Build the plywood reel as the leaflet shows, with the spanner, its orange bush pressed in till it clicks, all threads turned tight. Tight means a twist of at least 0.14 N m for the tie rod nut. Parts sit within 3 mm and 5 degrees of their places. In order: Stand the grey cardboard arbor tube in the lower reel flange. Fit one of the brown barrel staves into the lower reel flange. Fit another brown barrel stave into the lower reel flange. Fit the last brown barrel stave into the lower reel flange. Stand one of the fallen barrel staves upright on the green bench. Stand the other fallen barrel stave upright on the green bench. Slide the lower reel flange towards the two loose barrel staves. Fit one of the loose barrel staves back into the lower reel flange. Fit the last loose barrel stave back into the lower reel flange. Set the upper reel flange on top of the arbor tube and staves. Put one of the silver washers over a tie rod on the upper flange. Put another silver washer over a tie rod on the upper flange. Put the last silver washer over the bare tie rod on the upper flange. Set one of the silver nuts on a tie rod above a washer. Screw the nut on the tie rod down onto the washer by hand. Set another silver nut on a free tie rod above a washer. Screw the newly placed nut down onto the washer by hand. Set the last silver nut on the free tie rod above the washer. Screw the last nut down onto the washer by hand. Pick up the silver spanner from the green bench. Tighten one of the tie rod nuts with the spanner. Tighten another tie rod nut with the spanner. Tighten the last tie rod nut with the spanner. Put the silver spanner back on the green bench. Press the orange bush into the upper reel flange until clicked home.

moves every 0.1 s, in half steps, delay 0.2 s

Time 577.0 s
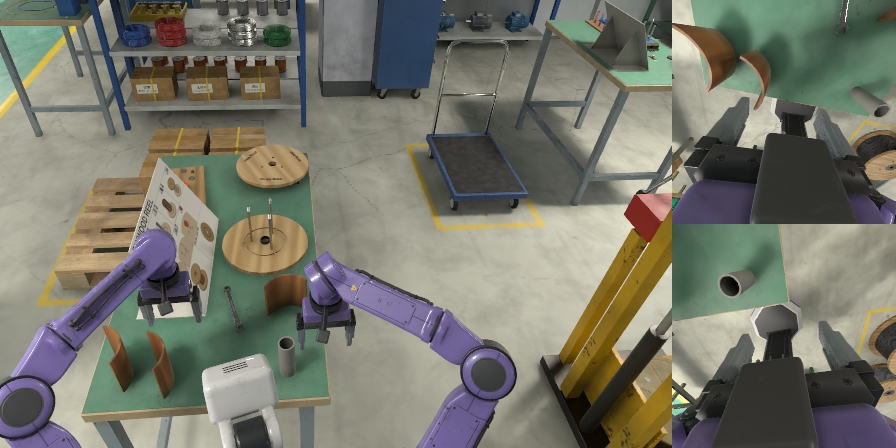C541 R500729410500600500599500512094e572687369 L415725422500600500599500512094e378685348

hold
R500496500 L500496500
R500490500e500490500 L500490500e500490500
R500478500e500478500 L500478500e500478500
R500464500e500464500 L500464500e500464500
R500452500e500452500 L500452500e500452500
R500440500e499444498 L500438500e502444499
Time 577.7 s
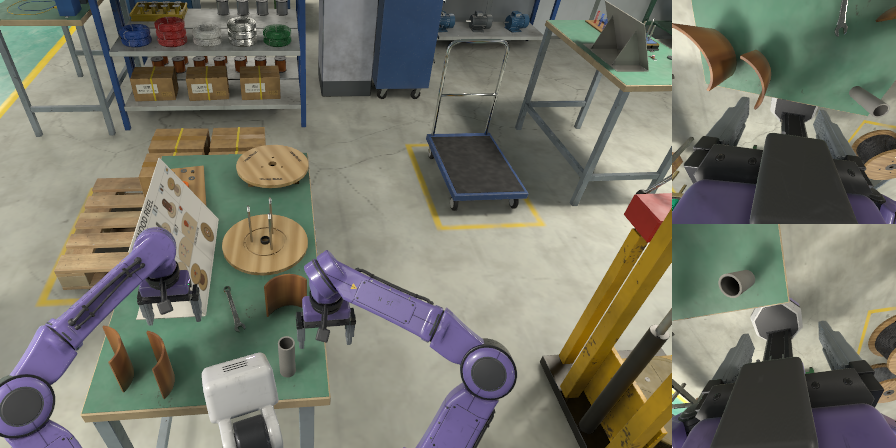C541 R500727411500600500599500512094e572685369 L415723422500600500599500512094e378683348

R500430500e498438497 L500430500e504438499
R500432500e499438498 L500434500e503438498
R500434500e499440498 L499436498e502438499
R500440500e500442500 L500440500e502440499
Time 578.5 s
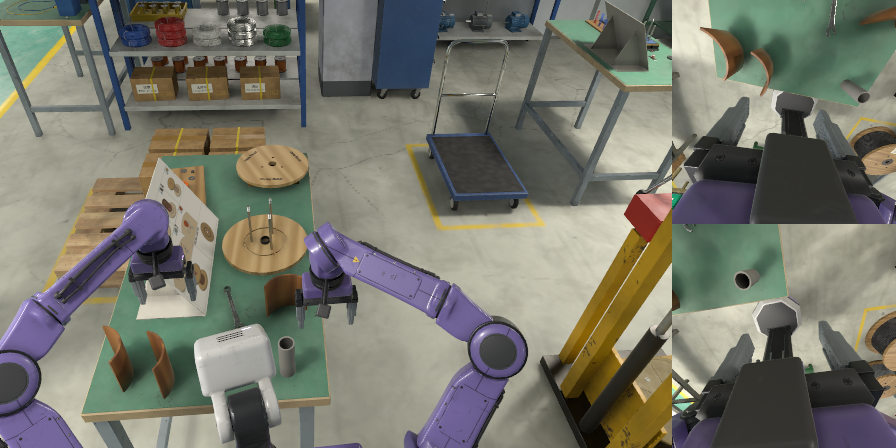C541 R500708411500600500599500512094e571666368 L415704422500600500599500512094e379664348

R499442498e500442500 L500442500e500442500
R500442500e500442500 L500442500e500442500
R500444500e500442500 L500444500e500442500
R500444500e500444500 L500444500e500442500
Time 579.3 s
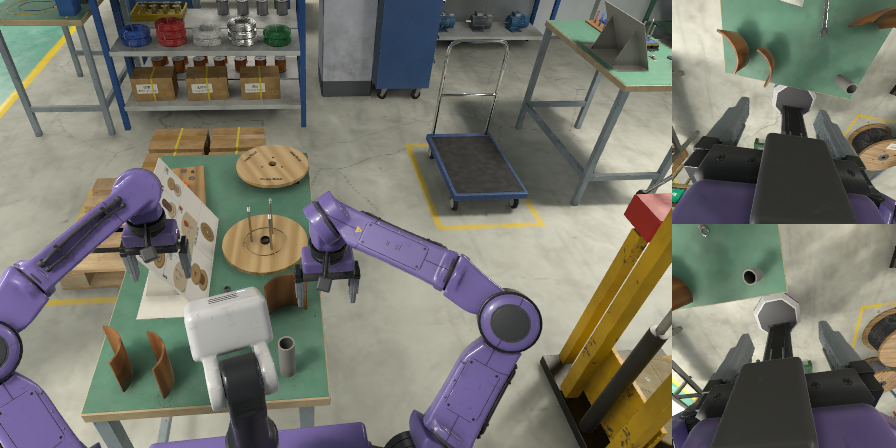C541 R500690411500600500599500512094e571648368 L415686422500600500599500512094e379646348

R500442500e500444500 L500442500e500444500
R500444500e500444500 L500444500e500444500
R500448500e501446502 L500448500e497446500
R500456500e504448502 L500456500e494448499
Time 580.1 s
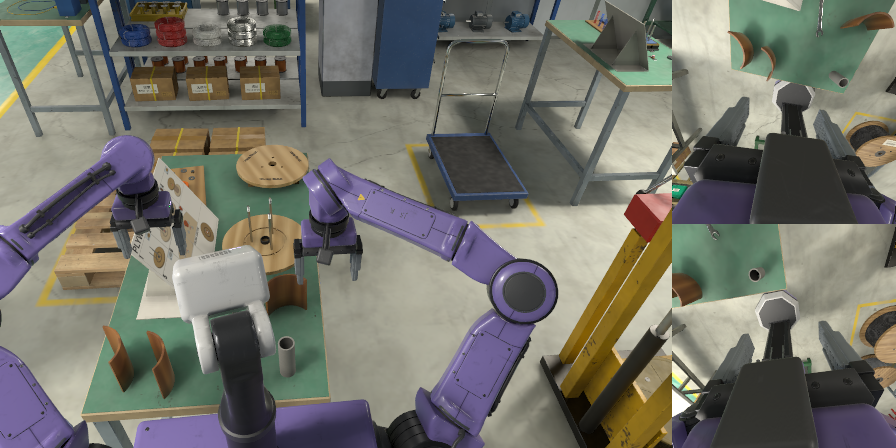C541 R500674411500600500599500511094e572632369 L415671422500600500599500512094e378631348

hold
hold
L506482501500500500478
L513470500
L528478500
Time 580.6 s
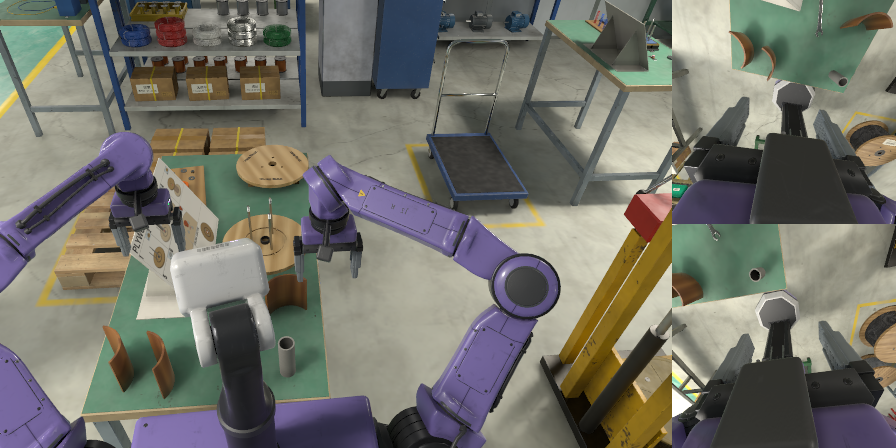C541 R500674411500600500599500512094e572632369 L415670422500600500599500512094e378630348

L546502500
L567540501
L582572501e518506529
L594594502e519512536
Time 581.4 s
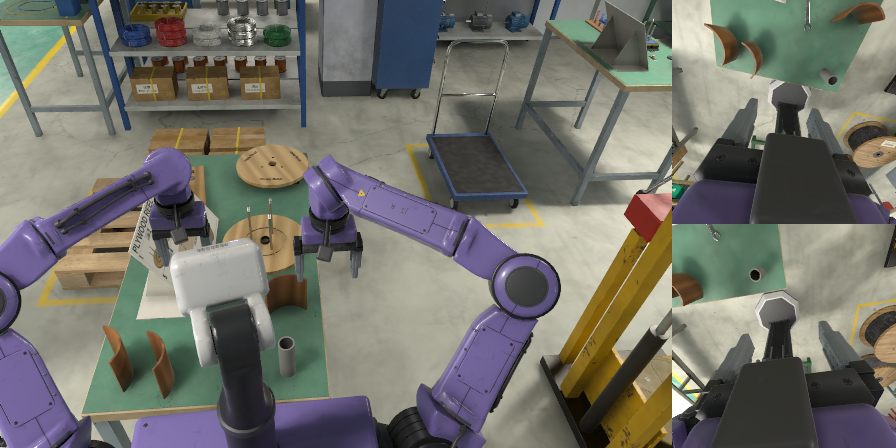C541 R500674411500600500599500512094e572632369 L436684423499600500599501512072e386630356

L601610499e552520553
L601608502e558524554
L601608502e563528554
L601610502e571534554
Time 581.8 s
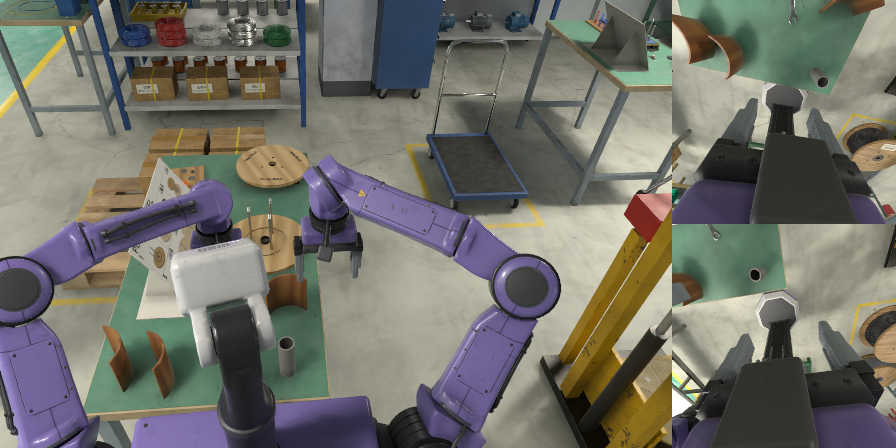C541 R500674410500600500599500512094e572632369 L452701423499600499599501512072e394633364

L601610502e575538553
L598612501e578544550
L591614502e577548549
L571616500e565552543
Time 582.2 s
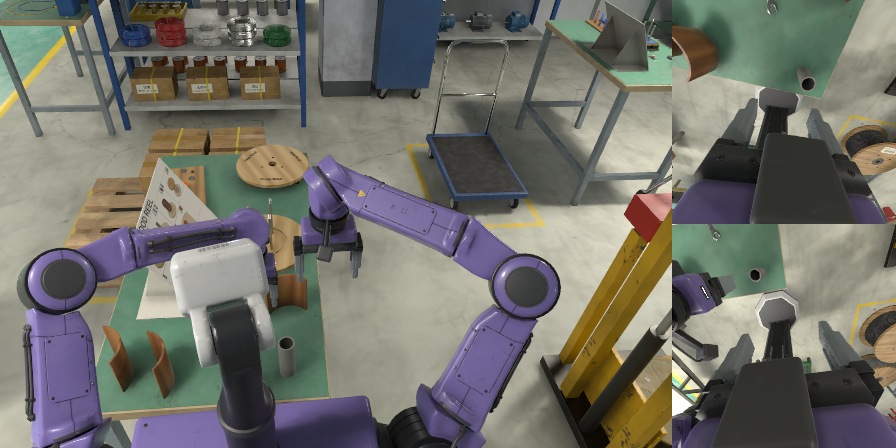C541 R500674411500600500599500512094e572632369 L465716424499600499599501512072e406639373

L550612499e549550536
L527594499e531542526
L513570500e518532519
L503542500
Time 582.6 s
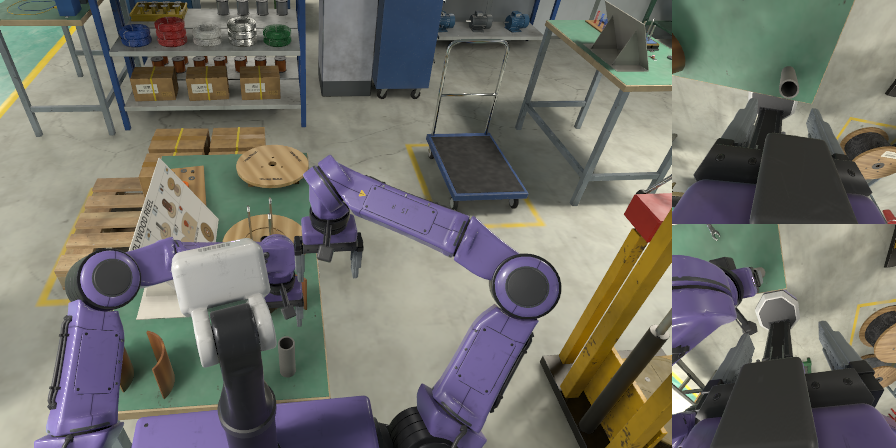C541 R500674411500600500599500512094e572632369 L477736424500600499599501512072e415647379

hold
L500508500
hold
hold
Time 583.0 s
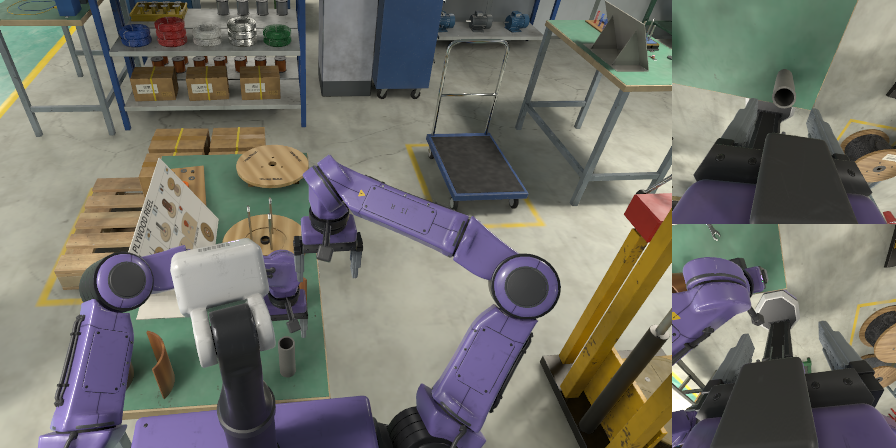C541 R500674411500600500599500512094e572632369 L477741424500600500599500512072e416649381

L500500500
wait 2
L500516500500500500497
L500534503
L498552504500500500497
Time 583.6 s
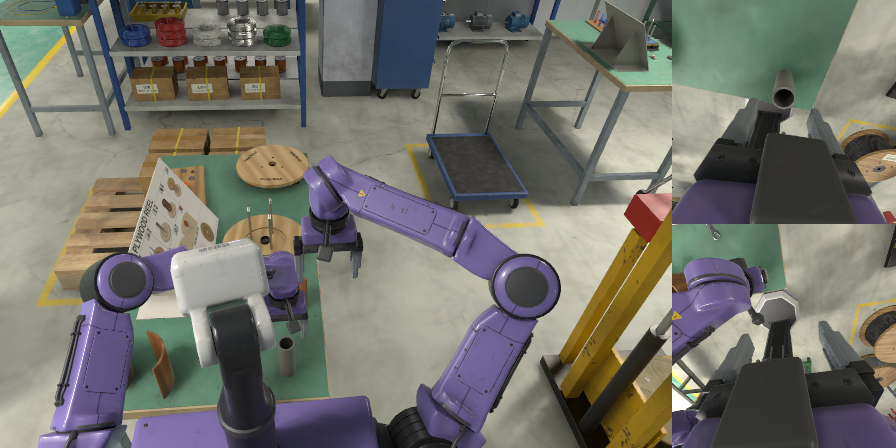C541 R500674411500600500599500512094e572632369 L477741424500600500599500512069e416649381

L499560506
L498564504500500500497
L498564501e510534515
L500554500500500500497e508532514
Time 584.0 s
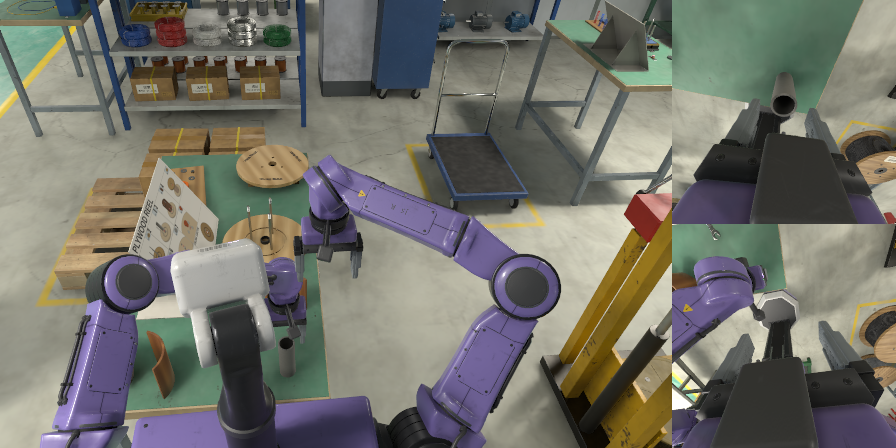C541 R500674411500600500599500512094e572632369 L477749425500600500599500512063e418653383

L500542500e506526511
L500528500e502516506
hold
hold
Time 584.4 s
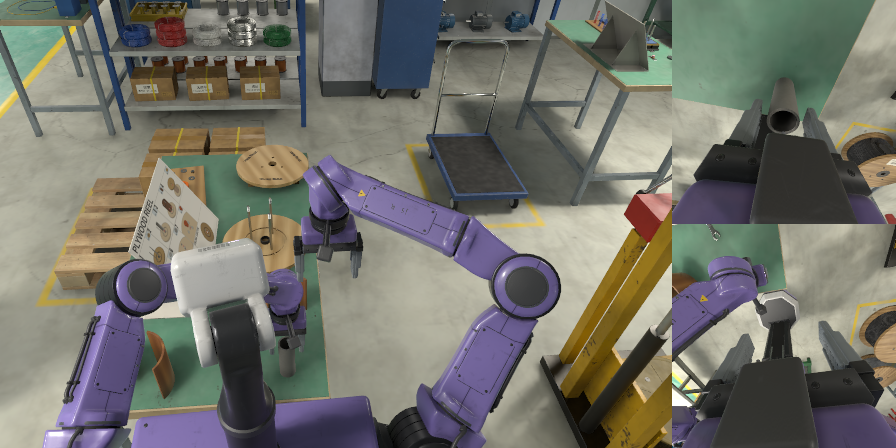C541 R500674411500600500599500512094e572632369 L477757425500600499599500512060e419658385

hold
hold
L500500500500500500497
hold
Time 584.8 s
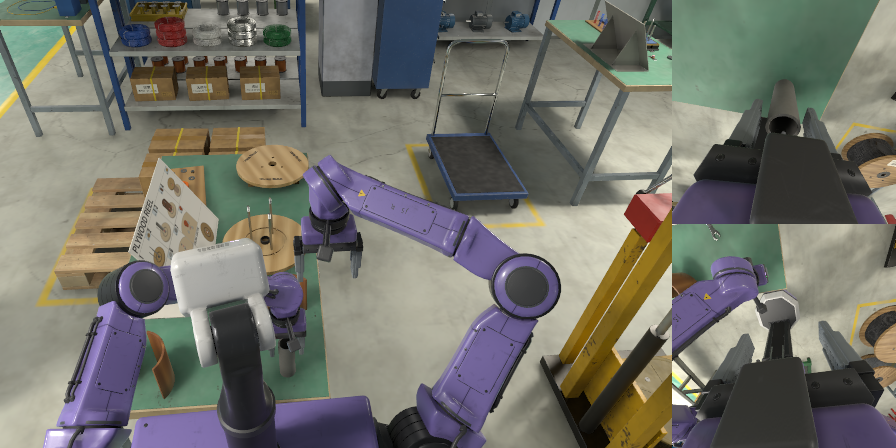C541 R500674411500600500599500512094e572632369 L477759425500600500599500512060e419658385

L500498500500500500497
hold
L500498500500500500497
hold
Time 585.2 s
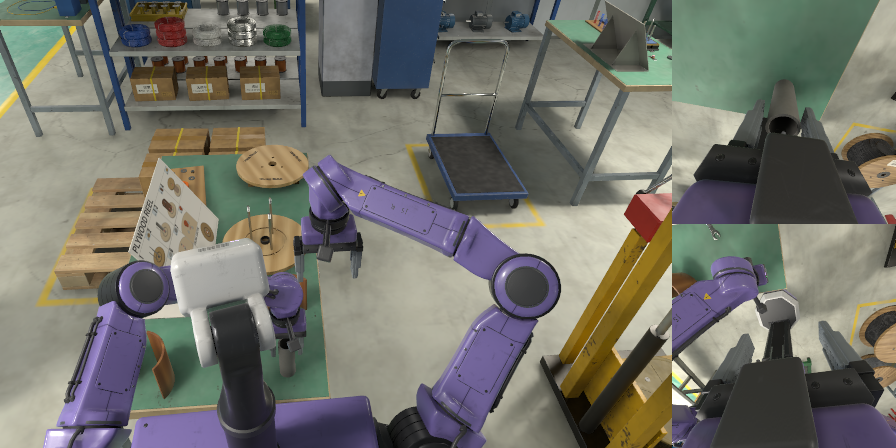C541 R500674411500600500599500512094e572632369 L477758425500600500599500512054e419658385

L500500500500500500497
hold
L499500498500500500497
hold
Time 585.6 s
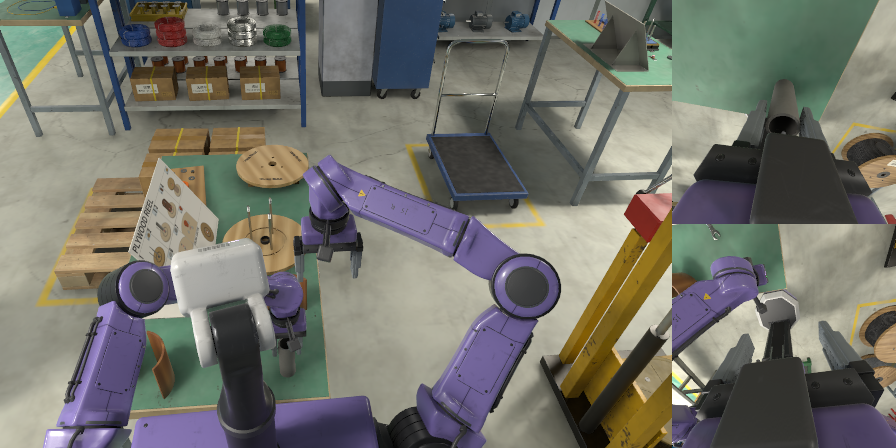C541 R500674411500600500599500512094e572632369 L477758425500600500599500512048e419658385

L499500498500500500497
L500500500
L500500500500500500497
hold
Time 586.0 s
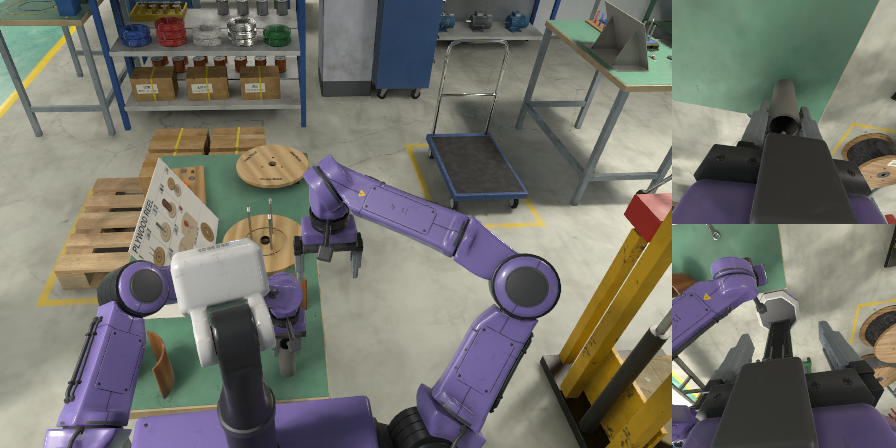C541 R500674411500600500599500512094e572632369 L477758425500600500599500512042e419658385

L500500500500500500497
hold
hold
L500500500500500500497
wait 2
L500482500
L500466500
L500454500
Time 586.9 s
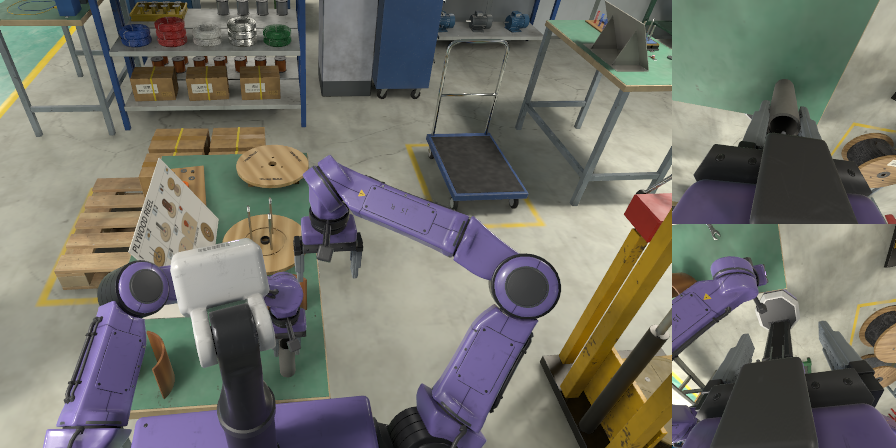C541 R500674411500600500599500512094e572632369 L477758425500600500599500512040e419658385

L500458500
L502470499
hold
hold
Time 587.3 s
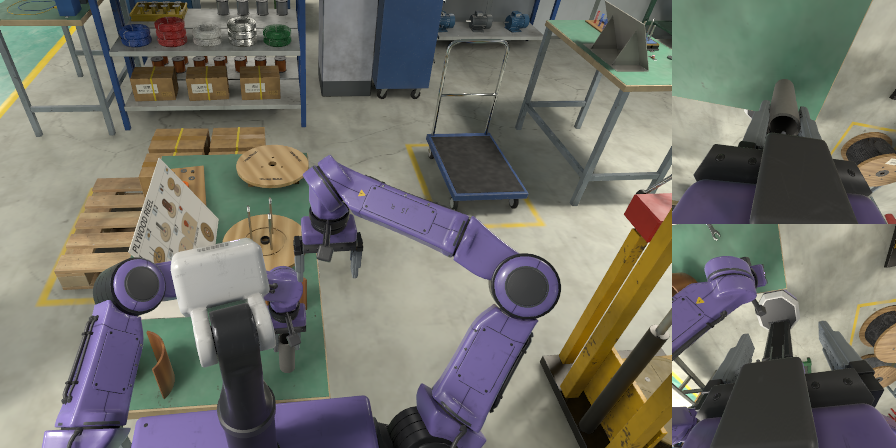C541 R500674410500600500599500512094e572632369 L477752425500600500599500512040e418654383

L500498500
hold
hold
B499500498
B497500491
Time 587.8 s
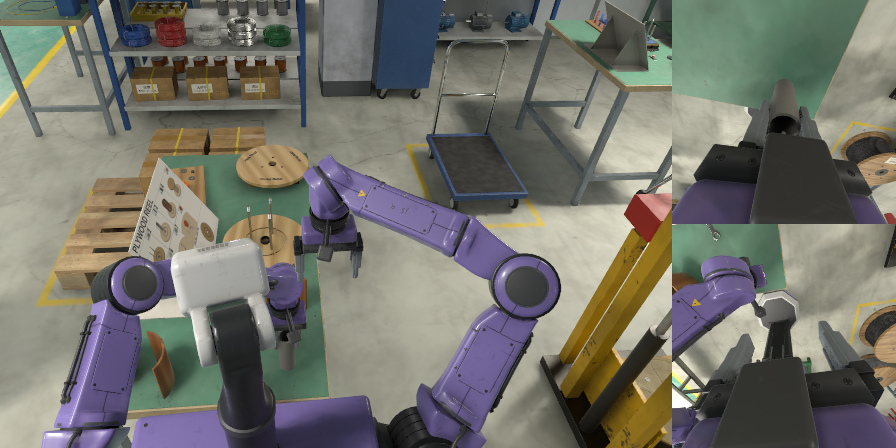C541 R500674411500600500599500512094e572632369 L477751425500600500599500512040e418654383

B495500480
B492500469
R505498496 B489500459
L505498496 B486501450
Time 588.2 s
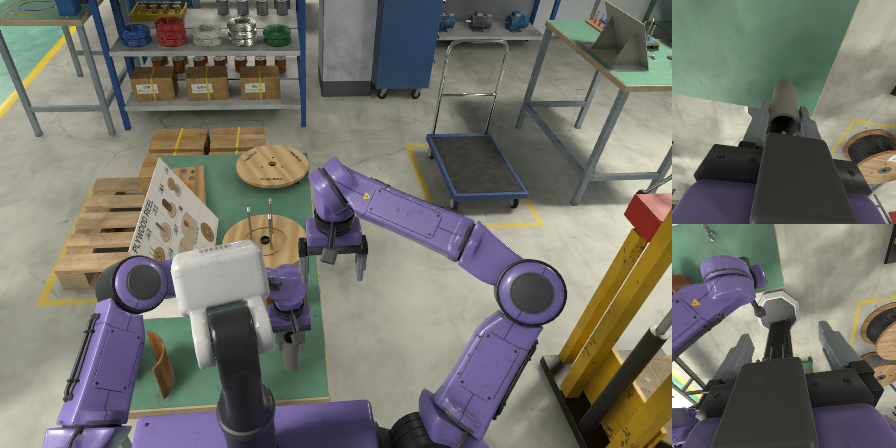C541 R505674408500600500600500507094e575632362 L483751423500600500600500507040e422654384

R503498495 B484501442
B482501435
B481501430
B479502424
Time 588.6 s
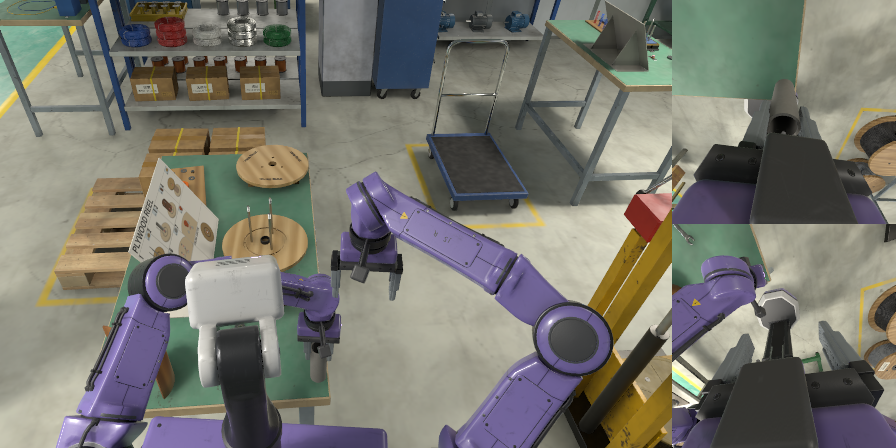C541 R524674393500600500599500488094e583632339 L505751412500600500599500488040e435654386

B478502420
R500500497 B477502418
L500498497 B477502417
B477502417
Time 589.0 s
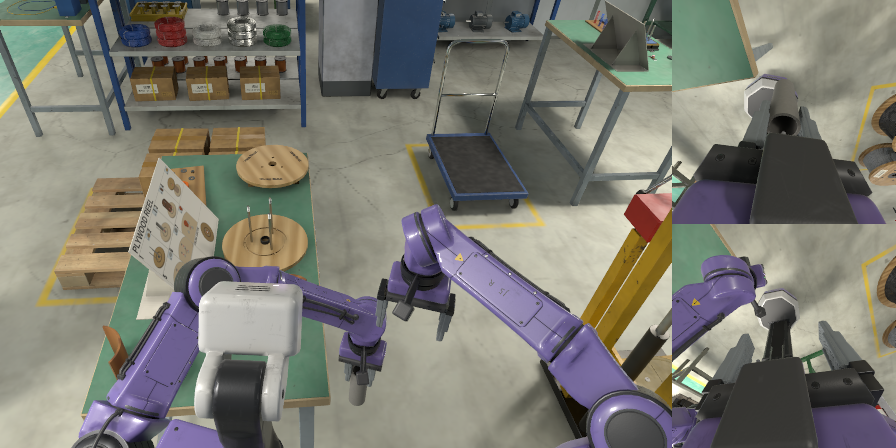C541 R541674374500600500595500468094e588632305 L526751396500600500595500468040e455654384

B478502419
B479502422
B480502426
B481502432
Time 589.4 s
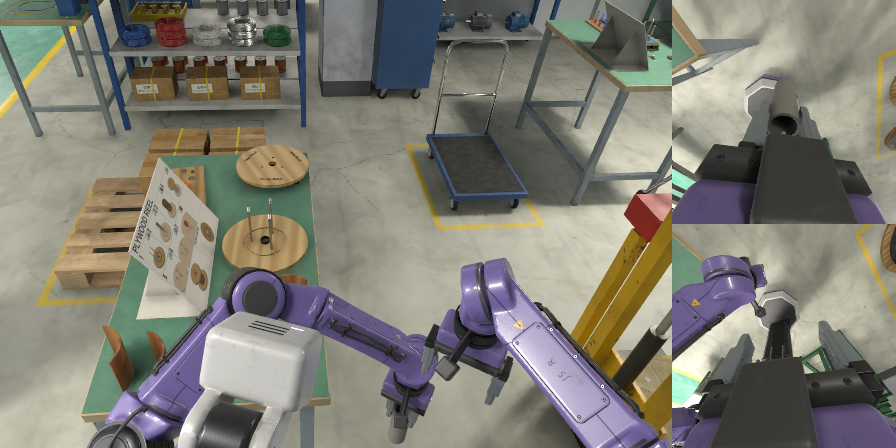C541 R555674347500600500584500446094e584632270 L546751373500600500584500446040e474654378

L498500501 B483501439
B485501447
B487501455
R499500506 B490501464
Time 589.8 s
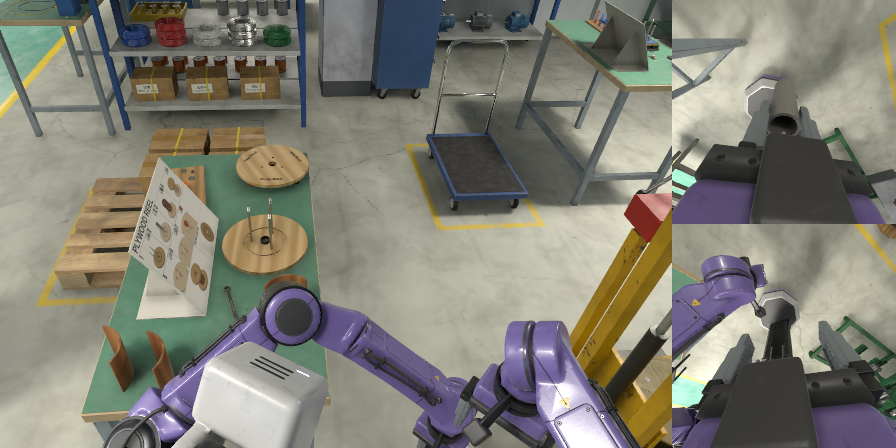C541 R562674325500600500573500432094e576632244 L557751352500600500573500432040e487654370

L498500504 B493501474
B496501484
R499500506 B500500492
B507500493
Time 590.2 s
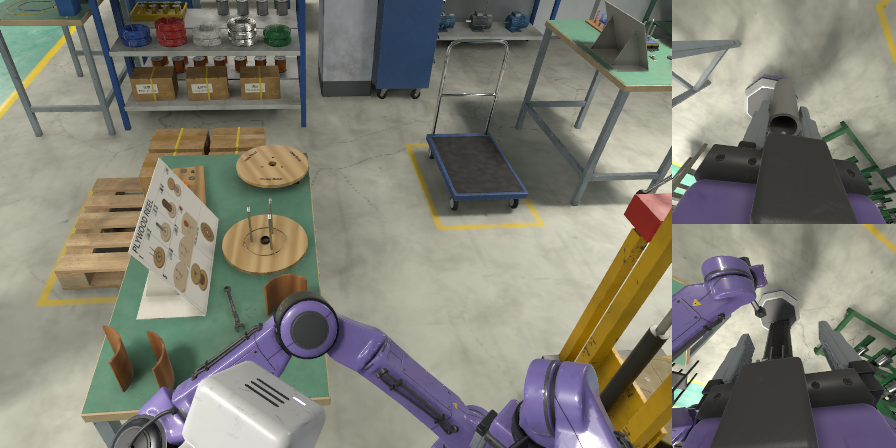C541 R563674315500600500567500426094e570632233 L561751342500600500567500426040e493654366

B518500485
L502502503 B529500474
R510504503 L507504502 B540499463
B549498455
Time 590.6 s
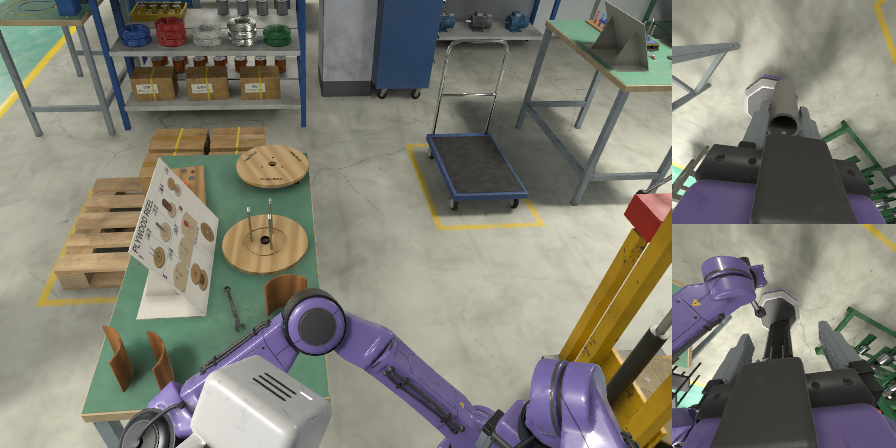C541 R568673316501600500565500424094e574632234 L567750343500600500565500424040e500654370

B557497449
B562497446
R502500499 L502500499 B566496443
B569496441
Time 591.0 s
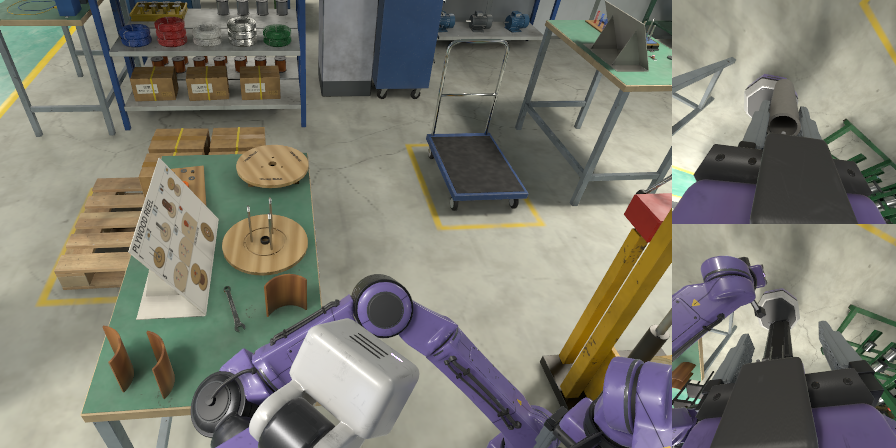C541 R592674316500600500554500416094e585632233 L594751343500600500554500416040e531654378

B570496441
B568496444
B564496446
B558497452
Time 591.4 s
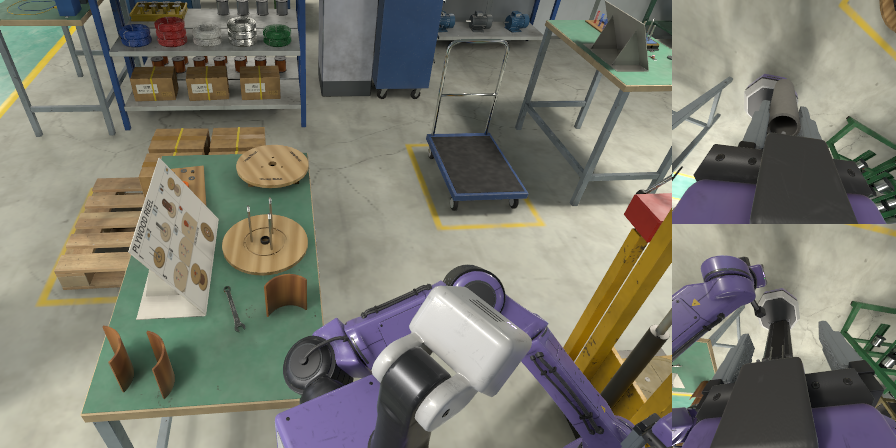C541 R620674312500600500539500408094e600632231 L627751338500600500539500408040e571654383

B550498459
B541498467
B532498474
B521499484
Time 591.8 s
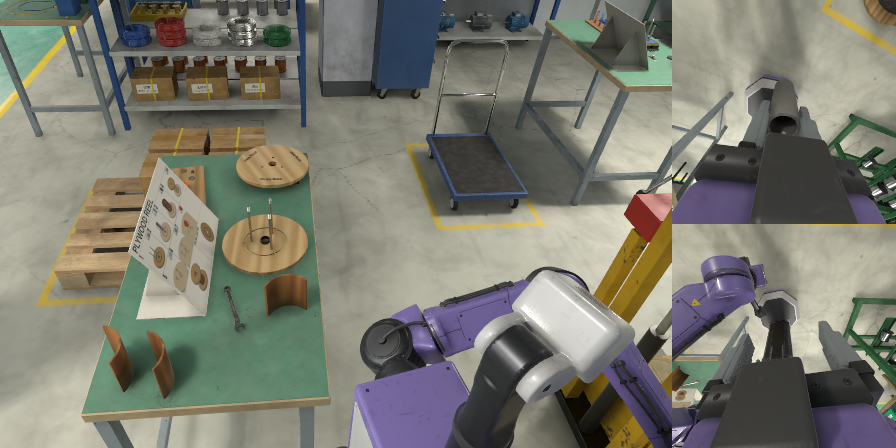C541 R641674305500600500527500404094e610632228 L651751330499600500527500404040e601654382

R494498502 L496498501 B510499495
B503499502
L492496503 B503499507
B506499513
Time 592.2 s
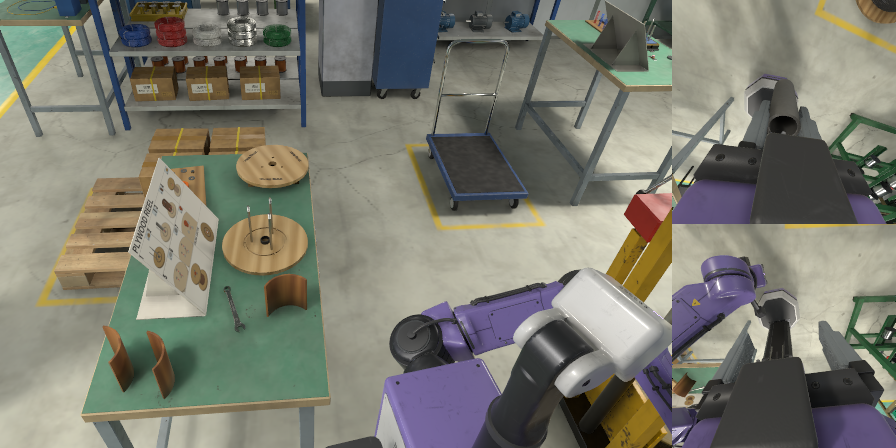C541 R647674304500600500524500403094e613632228 L658751328499600500524500403040e608654382

B510499519
L507502502500500500500 B513500525
L505502503 B517500532
B520500537
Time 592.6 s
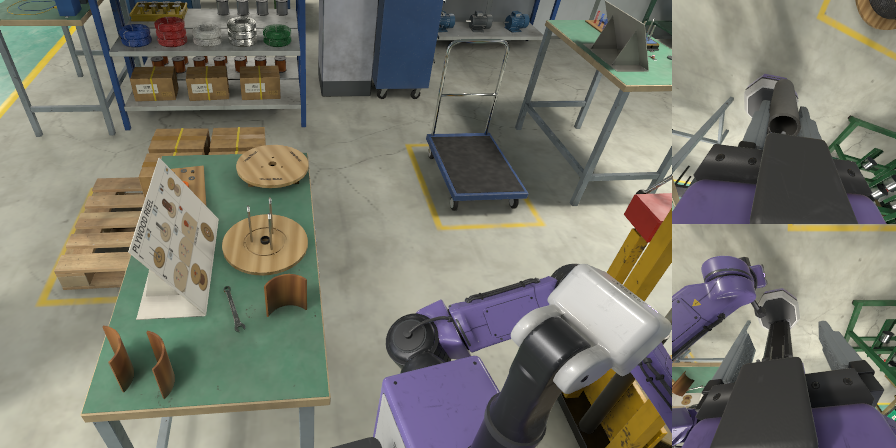C541 R650674310500600500528500404094e621632232 L660751335500600500529500404040e608654386

B522500542
B525500548
R500500503 B528501554
R502500503 B530501560
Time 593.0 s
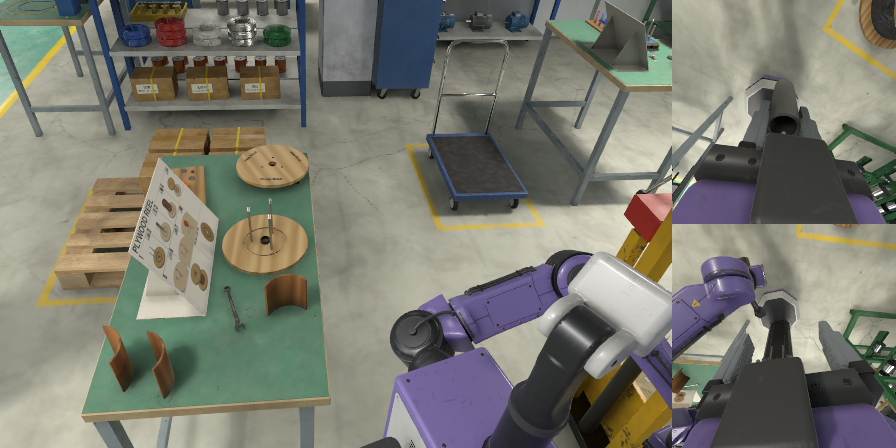C541 R658673324500600500539500408094e638632244 L665751351500600500539500408040e609653396

B533502564
L498500504 B535502568
B538502572
B539503575
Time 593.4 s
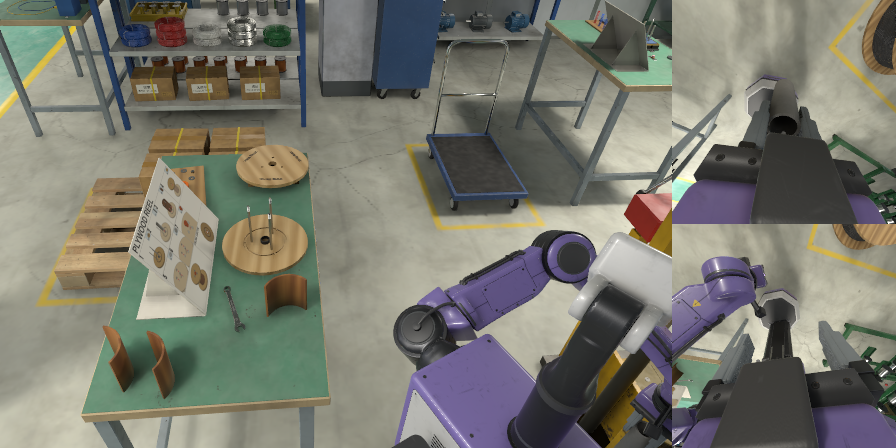C541 R667674349500600500554500416094e661632266 L670751376500600500554500416040e606653411

B541503579
L500500503500498500500 B543504582
R498500504 B545504583
B546504585
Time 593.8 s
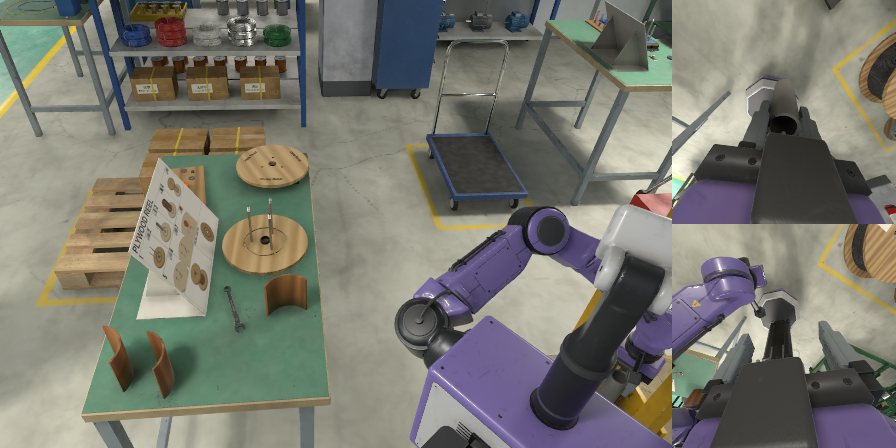C541 R672674381500600500571500430094e684632299 L669751408500600500571500430040e599653428

B547504586
B548505588
B549505589
B549505588
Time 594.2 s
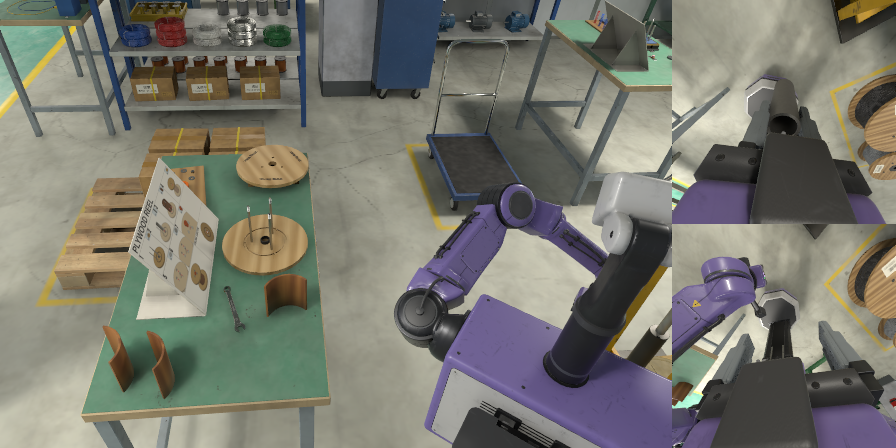C541 R670674419500600500586500449094e701632343 L659751444500600500587500450040e587653446

B550505588
B550505588
B549505588
B549505587
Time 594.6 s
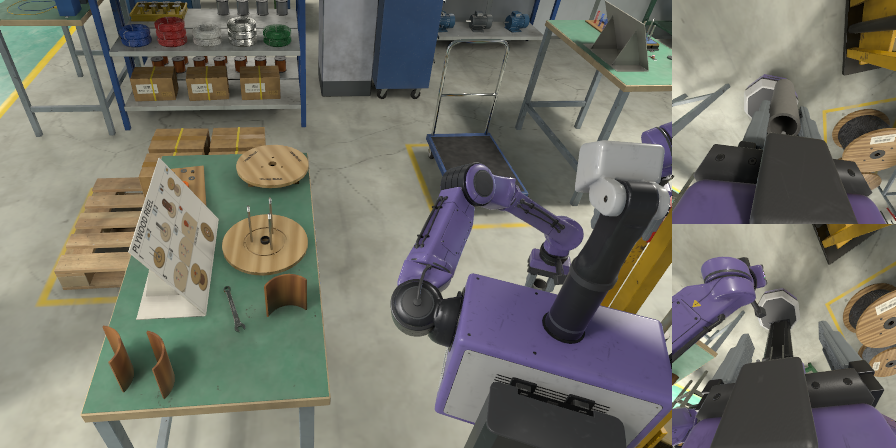C541 R657674457500600500596500474094e707632391 L640751478500600500597500475040e570653461

B549505586
B548505584
B547505583
B546504580
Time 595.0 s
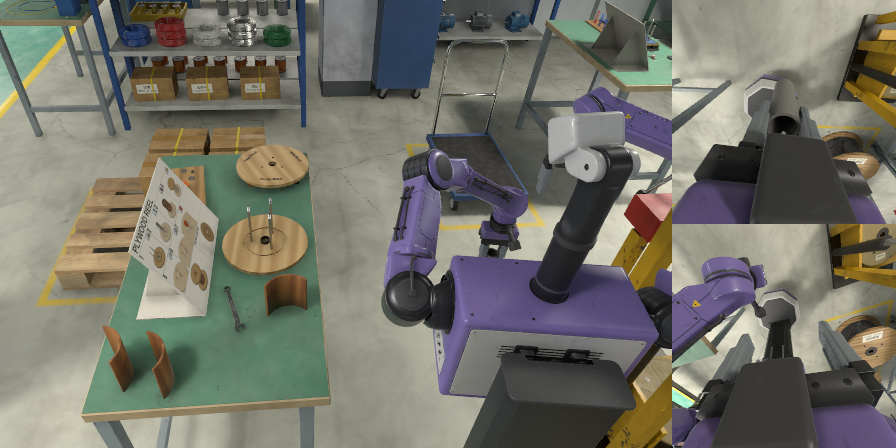C541 R635674489500600500600500499094e700632439 L613751506500600500600500501040e550653471

B544504578
B543504577
R499498496 B541504574
B540504569
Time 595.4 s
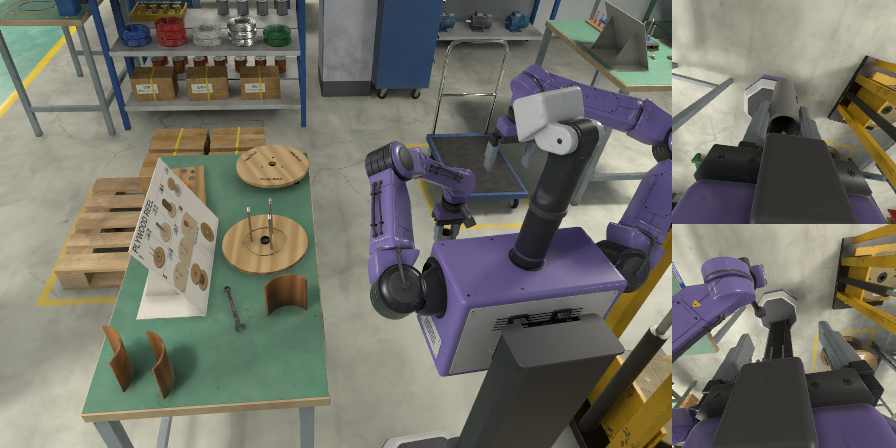C541 R608674513500600500597500523094e684632480 L583751524500600500597500524040e529653476

B538504566
B536503561
B533503556
L503498498 B530503551
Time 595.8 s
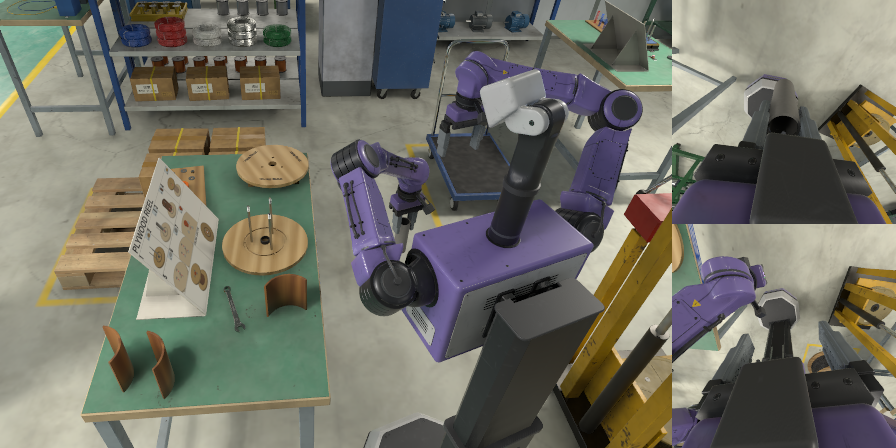C541 R580674529500600500590500543094e661632512 L553751534500600500590500544040e511653475

B528502547
B525502540
R503500498 B523502535
R504500499 B520502531
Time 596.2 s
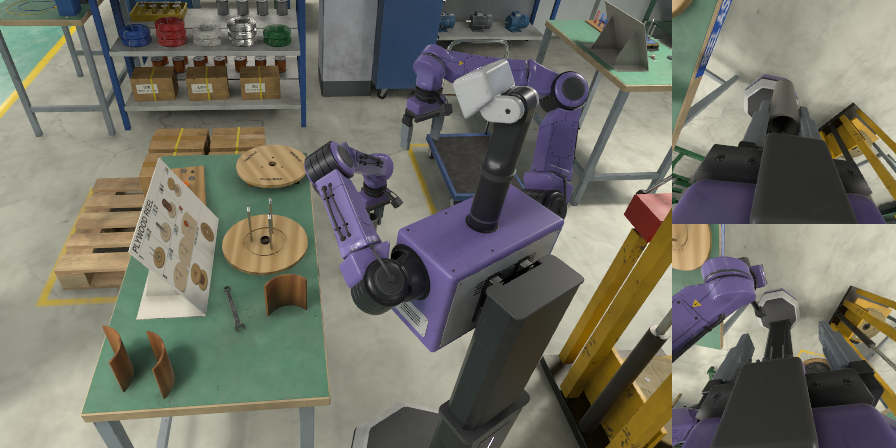C541 R558674536500600500583500556094e641632532 L531751537500600500582500557040e498653473

B517501526
L502498499500502500500 B514501521
B511501517
L504498499 B508501513
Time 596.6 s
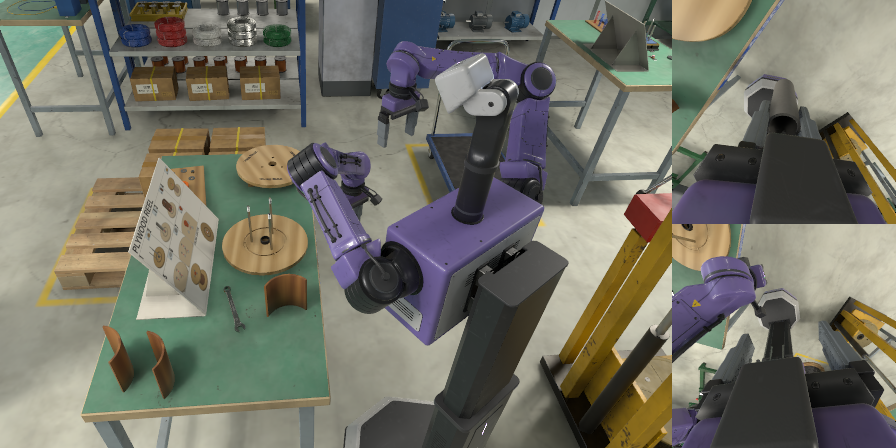C541 R544674539500600500577500564094e627632542 L517751538500600500577500564040e490653471

L503500500 B505501508
hold
B500501493
B500501478
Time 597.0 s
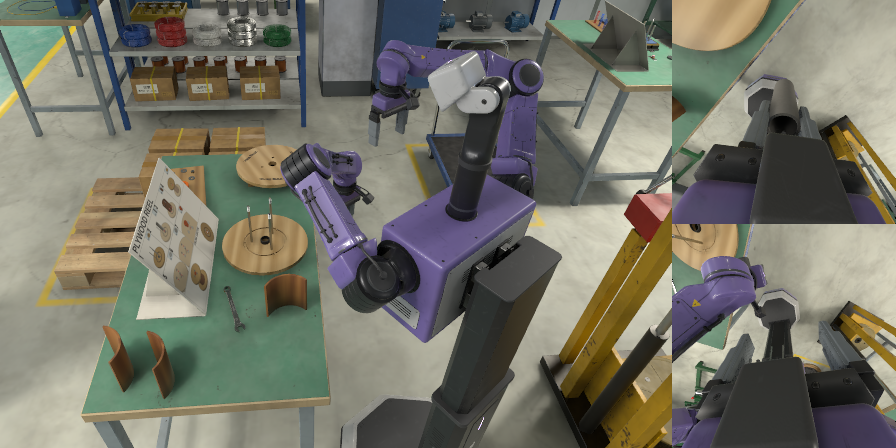C541 R541674540500600500576500565094e623632545 L514751539500600500576500565040e488653471

R504498499 B501501461
R505500503 L504498502 B502501446
B502501435
B502501430
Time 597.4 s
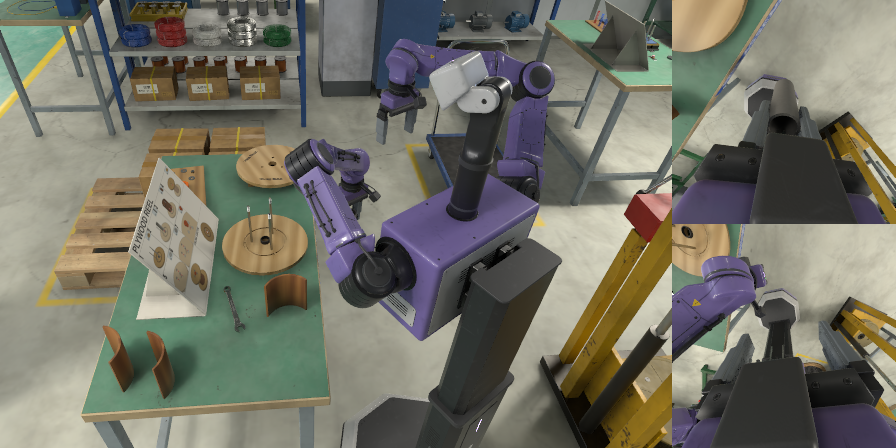C541 R550673543500600500582500557094e634632541 L523751545500600500582500558040e491653480

R504500499 L504500499 B502501431
R502498496 B503501437
B503501449
L497500500 B502501464
